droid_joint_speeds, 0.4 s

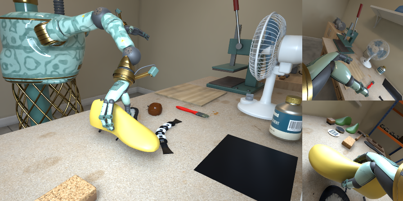R joints 110 11 -44 71 -2 -43 110, 370 -501 68, 16 -14 -98, -66 -75 0, 51, tips 11 8 105, 17 72 105, 3 71 105. L joints 144 65 51 138 46 37 -17, 418 86 291, 37 -88 -30, -88 -43 19, 81, tips 13 10 103, 18 -89 104, 3 -89 105. Torso joints 608. Camera 418 -1004 307, 6 94 -32, 100 -5 4

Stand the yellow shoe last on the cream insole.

[-0.15, -0.29, 0.02, -0.26, 0.28, -0.79, 0.66, 0.55, 0.000, 0.000, 0.000, 0.000, 0.000, 0.000, 0.000, 0.000, 0.000, 0.00, 0.00, 0.00, 0.00, 0.00, 0.00, 0.00, 0.00, 0.000, 0.000, 0.000, 0.000, 0.000, 0.000, 0.000, 0.000, 0.000, 0.000]
